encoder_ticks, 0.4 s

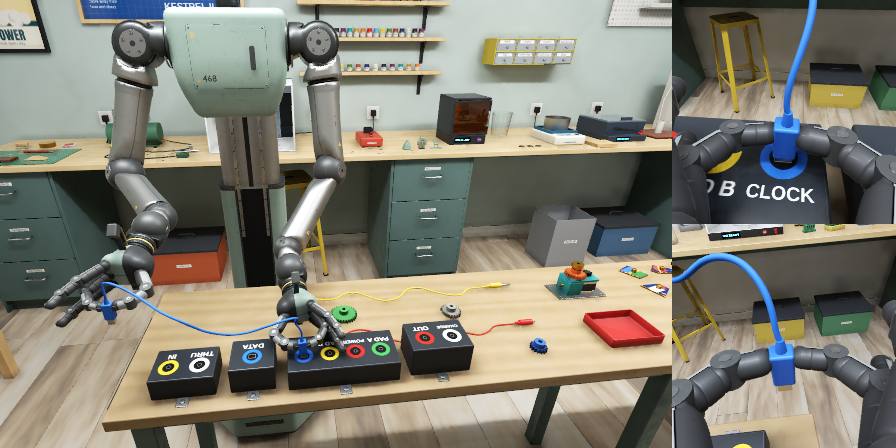R joints 7 18 -37 93 35 -20 106, 686 -181 215, 98 -6 -20, -6 -100 1, 11, tips 0 -17 128, 23 78 145, 0 12 131, -23 77 146. L joints 9 8 -42 62 42 1 112, 667 157 77, 98 9 -19, 8 -99 -8, 11, tips 0 17 128, 23 -77 145, 0 -12 131, -23 -78 145. Torso joints 873. Base. Camera 1263 157 631, -90 10 -43, 11 99 0
2123,2256,1627,3108,2450,1820,3260,11,0,-17,128,23,78,145,0,12,131,-23,77,146,2153,2133,1573,2753,2521,2058,3322,11,0,17,128,23,-77,145,0,-12,131,-23,-78,145,873,0,0,2048

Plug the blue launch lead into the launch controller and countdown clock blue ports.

2124,2256,1627,3107,2450,1820,3260,0,0,-8,123,23,77,145,0,-3,122,-23,77,146,2156,2130,1574,2745,2521,2059,3321,0,0,-2,115,23,-77,145,0,17,108,-23,-78,145,872,0,0,2048
